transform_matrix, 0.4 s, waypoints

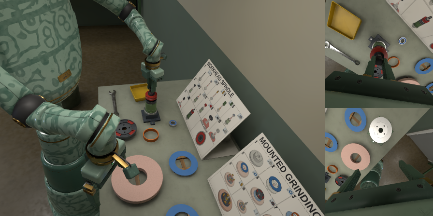R 469 -238 278, 0 0 -100, 0 -100 0, 110. L 344 296 188, -1 1 -100, 88 -47 -1, 20. Base. Camera 684 -469 811, -25 70 -67, 92 39 6
right matrix: 1.000 0.000 -0.001 0.469 0.000 -1.000 0.000 -0.238 -0.001 0.000 -1.000 0.278; gripper: 0.110
left matrix: 0.467 0.884 -0.007 0.344 0.884 -0.467 0.006 0.296 0.002 -0.008 -1.000 0.188; gripper: 0.020
base: 0.000 0.000 0.000

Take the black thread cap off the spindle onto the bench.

right matrix: 1.000 0.000 0.000 0.469 0.000 -1.000 0.000 -0.239 0.000 0.000 -1.000 0.278
left matrix: 0.268 0.963 -0.006 0.344 0.963 -0.268 0.004 0.297 0.002 -0.007 -1.000 0.197; gripper: 0.000
